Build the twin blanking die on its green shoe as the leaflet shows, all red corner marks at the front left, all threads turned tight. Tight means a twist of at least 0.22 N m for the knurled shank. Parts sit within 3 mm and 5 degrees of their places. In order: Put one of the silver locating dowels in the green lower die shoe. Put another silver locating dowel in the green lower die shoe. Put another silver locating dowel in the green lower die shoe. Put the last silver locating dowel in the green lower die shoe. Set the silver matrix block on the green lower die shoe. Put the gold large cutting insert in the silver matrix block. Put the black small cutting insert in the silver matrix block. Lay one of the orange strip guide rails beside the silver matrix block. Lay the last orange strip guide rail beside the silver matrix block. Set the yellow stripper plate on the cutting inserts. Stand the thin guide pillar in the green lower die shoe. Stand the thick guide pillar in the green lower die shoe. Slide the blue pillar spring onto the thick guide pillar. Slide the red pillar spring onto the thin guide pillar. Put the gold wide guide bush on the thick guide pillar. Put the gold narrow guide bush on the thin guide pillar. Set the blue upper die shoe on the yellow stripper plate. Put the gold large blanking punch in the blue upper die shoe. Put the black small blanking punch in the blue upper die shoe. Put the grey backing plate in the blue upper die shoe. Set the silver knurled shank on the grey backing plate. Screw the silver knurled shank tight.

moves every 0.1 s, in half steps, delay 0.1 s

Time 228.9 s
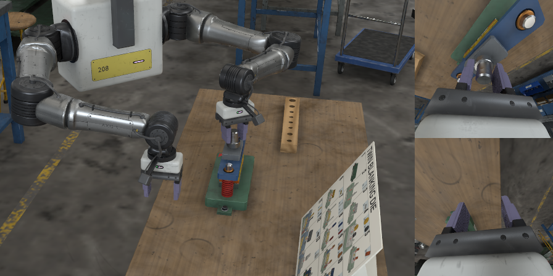C529 R479722572500600500401500515064e400667589 L526713631500600500414501449037e566673702

L502500501500376500500
L500500500500376500500
L500500500500376500500e500502500
L500500500501376498500
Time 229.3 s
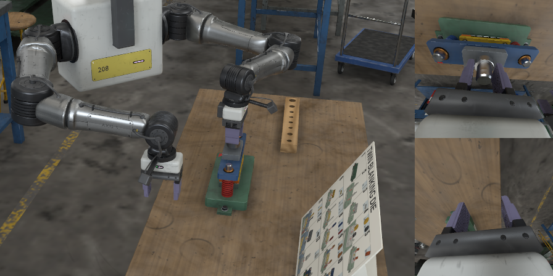C529 R479722572500600500401500515064e400667589 L527713631500600500485500401037e566674702

L500500500501376498500
L500500500500376500500e500502500
L500500500500376500500
L500498500500376500500
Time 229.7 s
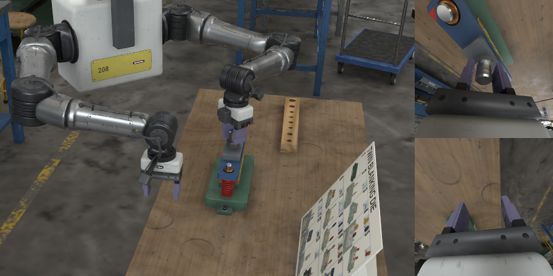C529 R479722572500600500401500515064e400667589 L527713631500600500568501427037e566674702

L500500500500376500500e500500500
L498500499500376500500
L500500500500376500500
L500500500500376500500
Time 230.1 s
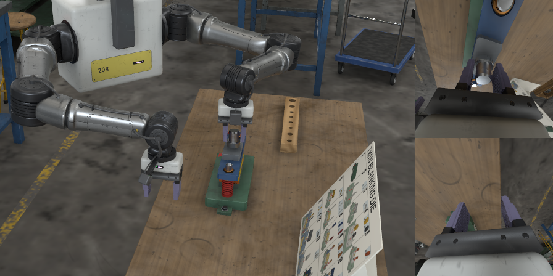C529 R479722572500600500401500515064e400667589 L526713631499600500600501507037e566674702

L500500500500378500500e500500500
L500500500503378500500
L500500500503376500500
L500500500500376500500
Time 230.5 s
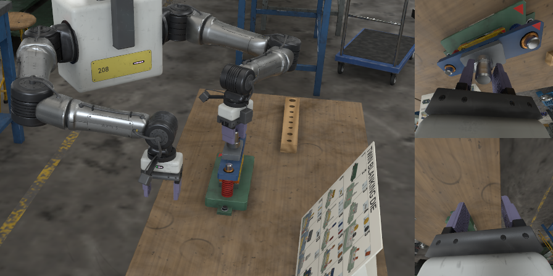C529 R479722572500600500401500515064e400667589 L526713631499600501558500582037e566675702

L499500502498376499500e502504504
L502500501501376498500
L501500498501376498500
L500500500500384500500e500500500
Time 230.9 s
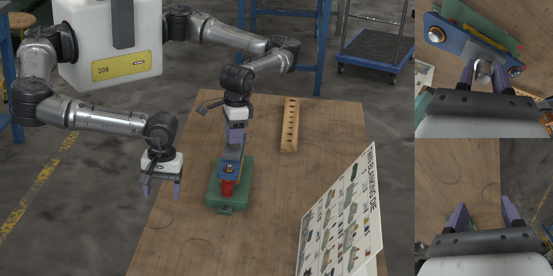C529 R479722572500600500401500515064e400667589 L527713631500600501472499596037e566676702

L500500500500426500500
L502500501500472500500
hold
hold
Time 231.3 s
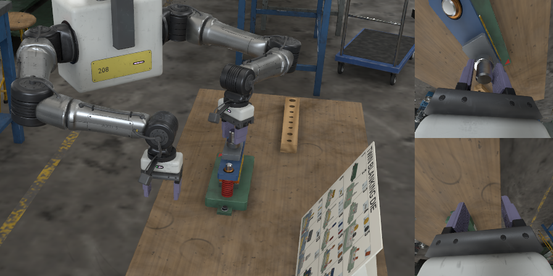C529 R480722572500600500401500515064e400667589 L527713631500600500434500575037e566676702

L498500499500500500463
hold
L500500500
hold
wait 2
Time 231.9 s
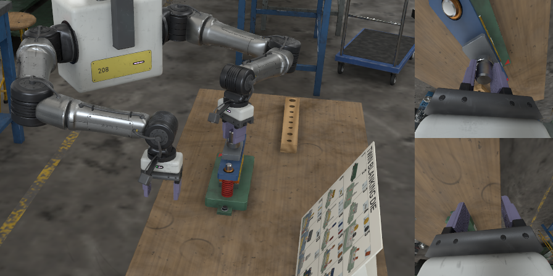C529 R479722572500600500401500515064e400667589 L526713631500600500434500575027e566676702

L500500500500508500500
L500500500500550500500
L500500500500594500500
L500500500499618502500
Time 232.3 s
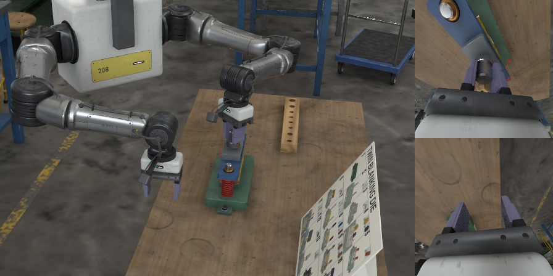C529 R479722572500600500401500515064e400667589 L526713631500600500445500583027e566676702

L500500500499624502500
L500500500499624502500e502490501
L499500502499624502500
L499500502500624503500
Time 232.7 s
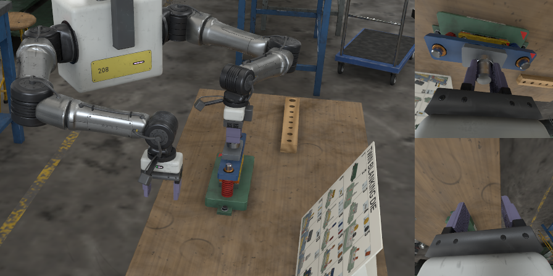C529 R479722572500600500401500515064e400667589 L526713631500600500528500596027e566676702

L499500502500624503500
L499500502500624503500
L499500502500624503500e502490501
L500500503500624503500
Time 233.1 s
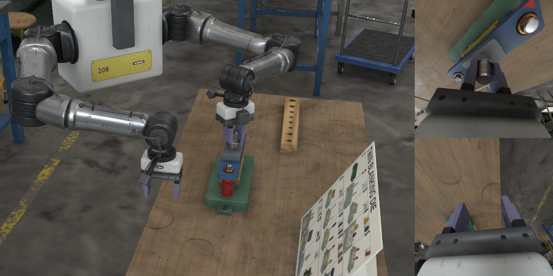C529 R479722572500600500401500515064e400667589 L526713631500600500592500539027e566675702

L500500503500624503500
L500500503502624501500
L500500503502624501500
L500500503502624501500e500496500
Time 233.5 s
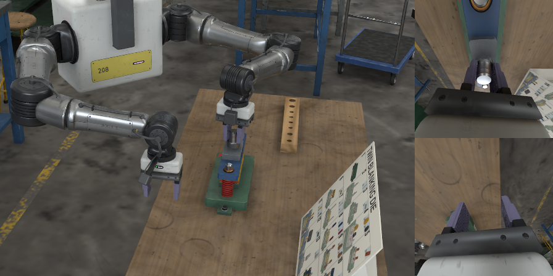C529 R479722572500600500401500515064e400667589 L526713631500600500588500453027e566674702

L500500503502624501500
L500500503502622501500
L502500501502624501500
L502500501502624501500e502492501
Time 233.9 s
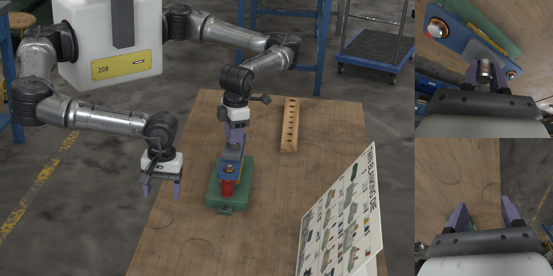C529 R479722572500600500401500515064e400667589 L526714631500600500519500402027e566674702

L502500501502624501500
L502500501503624500500
L502500501501624498500
L502500501501624498500e498494496
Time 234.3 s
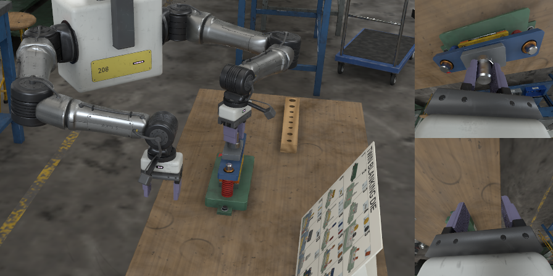C529 R479722572500600500401500515064e400667589 L526714631500600500435500424027e566673703

L502500501502624501500
L500500500502624501500
L500500500500616500500
L500500500500574500500
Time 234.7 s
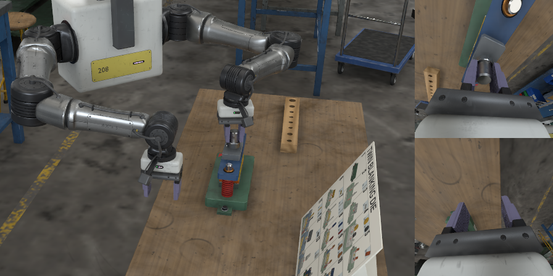C529 R479722572500600500401500515064e400667589 L526714631500600500400500502027e566673703

L500500500500530500500
hold
hold
L500500500500498500510
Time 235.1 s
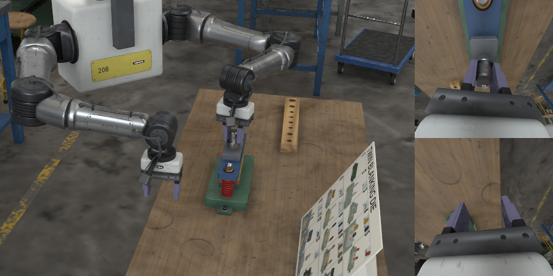C529 R479722572500600500401500515064e400667589 L526714631500600500406500535027e566673703

hold
hold
hold
hold
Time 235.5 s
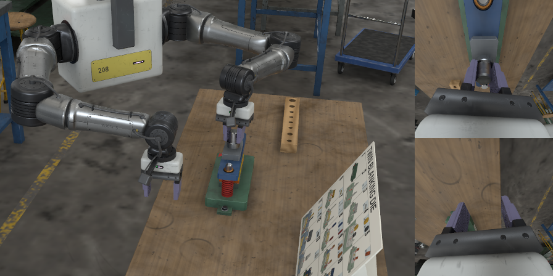C529 R479722572500600500401500515064e400667589 L526714631500600500406500534027e566673703

hold
L500500500500492500500e502490501
L500500500500452500500
L502498501501406498500
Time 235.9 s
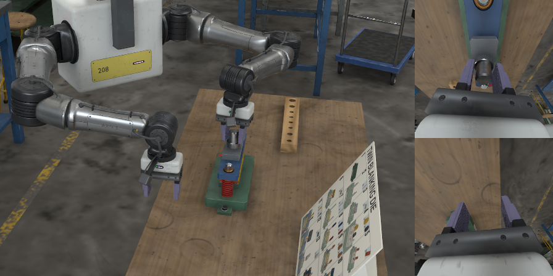C529 R479722572500600500401500515064e400667589 L526714631500600500405500533037e566672703

L500500500503382500500
L498500499500378500500
L500500500500376500500
L502500501501376498500e500496500
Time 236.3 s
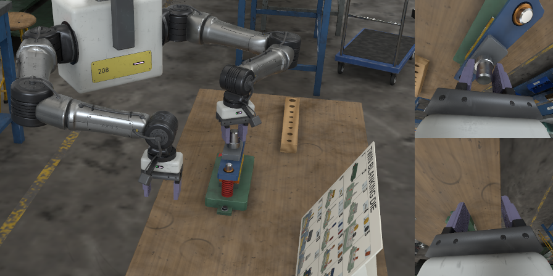C529 R479722572500600500401500515064e400667589 L526714631500600500409500459037e566673702

L502500501501376498500
L500500500501376498500
L500502500500376500500
L498500499500376500500
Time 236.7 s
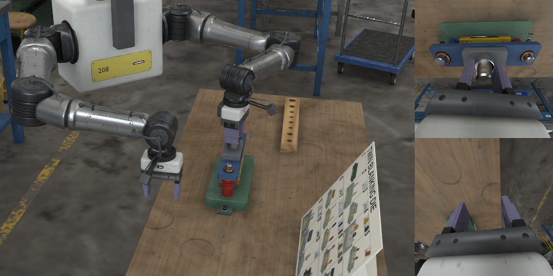C529 R480722572500600500401500515064e400667589 L527714631500600501475501403037e566673702

L500500500501376498500e500500500
L500500500501376498500
L500500500500376500500
L500500500500376500500
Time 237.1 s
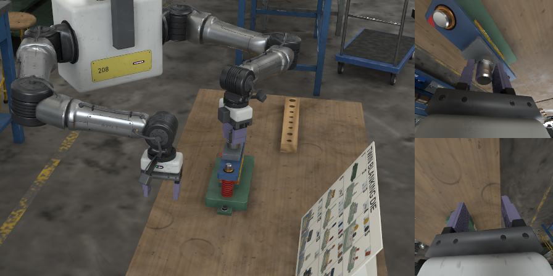C529 R479722572500600500401500515064e400667589 L527714631500600501560501420037e566674702

L500500500501376498500e500500500
L498500499501376498500
L498500499500376500500
L500500500500378500500e500500500
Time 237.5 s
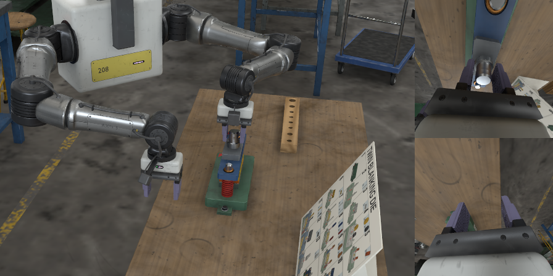C529 R479722572500600500401500515064e400667589 L526714631500600501600500496037e566675702

L502500501500376500500
L502500501501376498500
L500500500501376498500
L498500499500376500500
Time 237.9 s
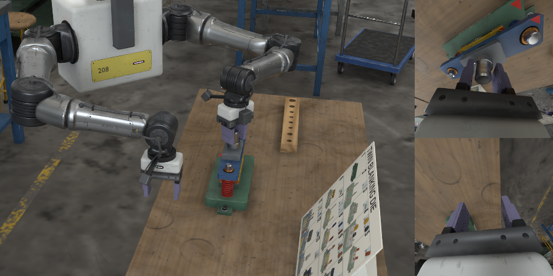C529 R480722572500600500401500515064e400667589 L527714631499600500566500575037e566675703

L500500500500376500500e500500500
L500500500500376500500
L500498500501376498500
L500500500501384498500
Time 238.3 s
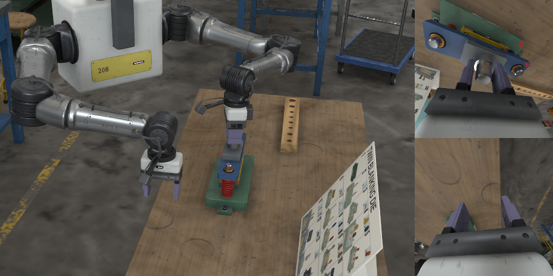C529 R479722572500600500401500515064e400667589 L526714631499600500483500599037e566676702

L500500500500426500500
L500500500500472500500
hold
L500500500500500500500
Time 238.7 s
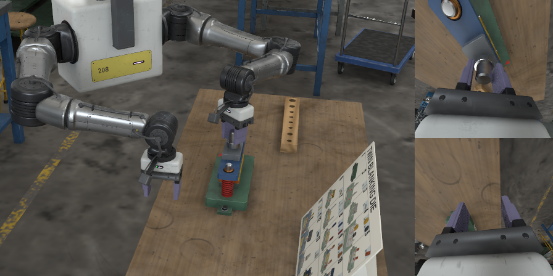C529 R479722572500600500401500515064e400667589 L526714631500600500434500575037e566678702

hold
L500500500500500500463
L500500500
hold
hold
